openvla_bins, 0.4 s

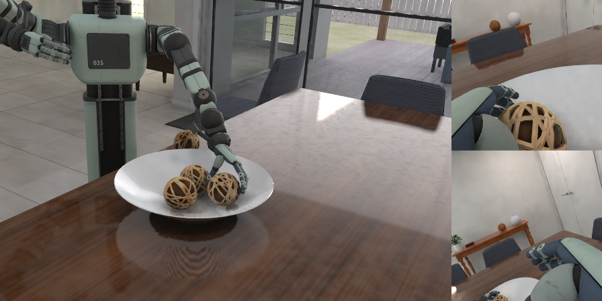R -404 -257 1284, 90 22 37, 29 32 -90, 81, tips 13 -10 103, 18 89 104, 3 90 105, -11 90 102. L -12 94 1335, -29 94 -20, -87 -17 46, 81, tips -2 7 102, 18 -105 94, 2 -94 101, -13 -92 99. Camera 669, 5 -93 -37

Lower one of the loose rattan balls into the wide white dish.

132 130 134 127 125 130 255 128 128 128 128 128 128 128 128 128 128 128 128 131 110 127 128 128 128 255 129 134 126 128 125 125 128 123 125 128 124 127
